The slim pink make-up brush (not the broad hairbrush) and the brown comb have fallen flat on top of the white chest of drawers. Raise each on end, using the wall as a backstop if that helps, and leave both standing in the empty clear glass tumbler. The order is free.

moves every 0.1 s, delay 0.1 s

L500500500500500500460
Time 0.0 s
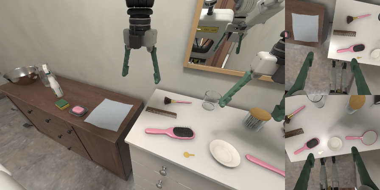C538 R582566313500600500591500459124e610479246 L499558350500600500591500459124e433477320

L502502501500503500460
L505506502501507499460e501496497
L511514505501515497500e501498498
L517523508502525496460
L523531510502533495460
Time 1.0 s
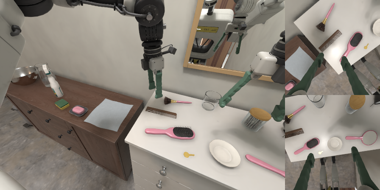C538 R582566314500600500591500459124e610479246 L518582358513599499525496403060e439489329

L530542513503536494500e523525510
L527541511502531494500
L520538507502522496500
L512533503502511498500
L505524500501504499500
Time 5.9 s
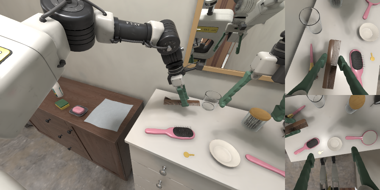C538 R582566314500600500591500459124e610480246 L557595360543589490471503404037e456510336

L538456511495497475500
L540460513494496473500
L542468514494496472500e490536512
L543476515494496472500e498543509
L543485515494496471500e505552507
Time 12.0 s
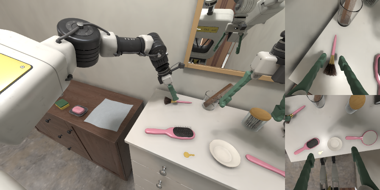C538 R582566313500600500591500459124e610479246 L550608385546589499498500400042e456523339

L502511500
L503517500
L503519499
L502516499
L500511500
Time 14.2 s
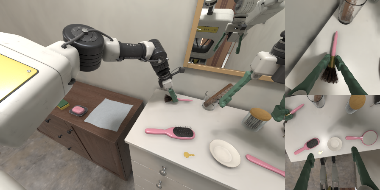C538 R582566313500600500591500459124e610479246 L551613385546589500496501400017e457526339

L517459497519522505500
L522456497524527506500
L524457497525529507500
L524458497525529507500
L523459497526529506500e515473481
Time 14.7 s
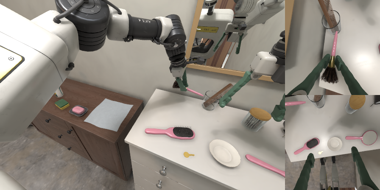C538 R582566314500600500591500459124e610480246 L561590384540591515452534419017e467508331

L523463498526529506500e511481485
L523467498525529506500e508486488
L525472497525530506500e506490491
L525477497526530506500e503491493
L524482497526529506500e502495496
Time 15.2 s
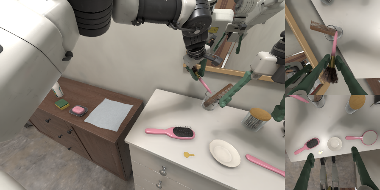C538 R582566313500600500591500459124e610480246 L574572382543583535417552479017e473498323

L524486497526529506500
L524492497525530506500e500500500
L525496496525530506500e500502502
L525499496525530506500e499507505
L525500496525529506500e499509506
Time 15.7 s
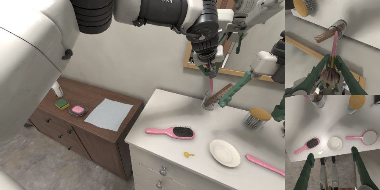C538 R582566314500600500591500459124e610480246 L588567380557570544420534549017e474496321

L522501496523527505500e498512508
L520499497521524505500e499509505
L514501497515518504500e502507503
L509499498509511502500e500501500
L503501499504505500500
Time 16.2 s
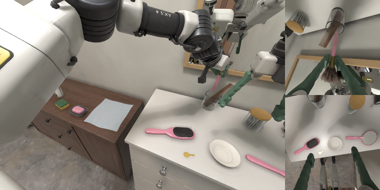C538 R582566313500600500591500459124e610479246 L598567378569560541447503585017e475501323

hold
L500500500500500500500
hold
L500501500
L499505500
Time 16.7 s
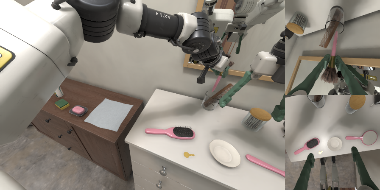C538 R582566313500600500591500459124e610479246 L599567378570559540450501586017e475501323

L499510500499500501500
L498519501499500502500
L498528502499500502500
L497532502499500502500e500522510
L497532502499501502500
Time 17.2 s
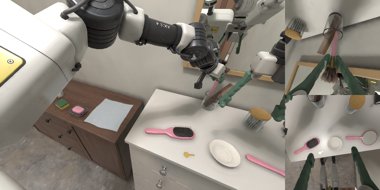C538 R582566314500600500591500459124e610480246 L598577379568561539450501586017e476505325

L498527501499500501500
L499519500499500501500
L500512499
L500507500
hold
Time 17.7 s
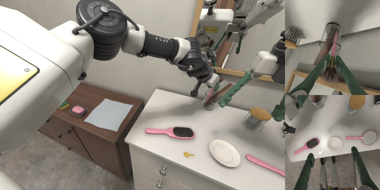C538 R582566313500600500591500459124e610479246 L597588379567563538450501587017e476513328

hold
hold
hold
L500500500500500500523
hold
L500500500
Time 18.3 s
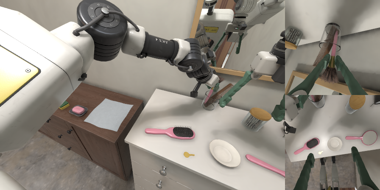C538 R582566313500600500591500459124e610479246 L597588379567563538450501587019e476514328

hold
hold
L497497498
L492493495
L485486492
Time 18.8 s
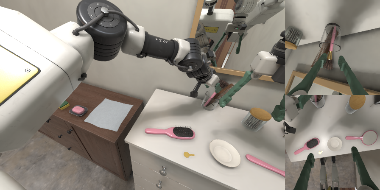C538 R582566313500600500591500459124e610479246 L597588379567563538450501587040e476513328

L479480488500500500530
L474475485
L472473484
L473474485e469480503
L476478487e472486503
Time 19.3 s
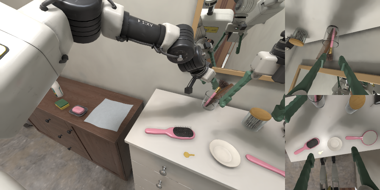C538 R582566313500600500591500459124e610479246 L585577372567563539450501586047e463501329

L483485491
L491491494
L497496497
hold
L500500500
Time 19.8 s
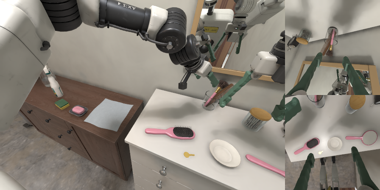C538 R582566313500600500591500459124e610479246 L577569368567563539450501586070e454496330

hold
hold
hold
hold
hold
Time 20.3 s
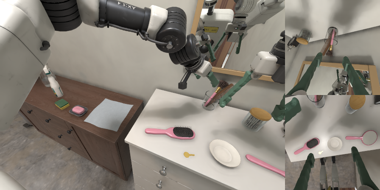C538 R582566313500600500591500459124e610479246 L577569368567563538450501587070e453496330

hold
hold
hold
hold
hold
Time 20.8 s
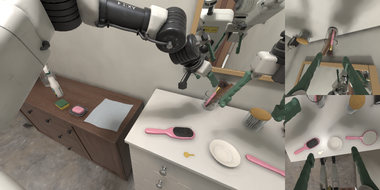C538 R582566313500600500591500459124e610479246 L577569368567563538450501587070e453496330

done
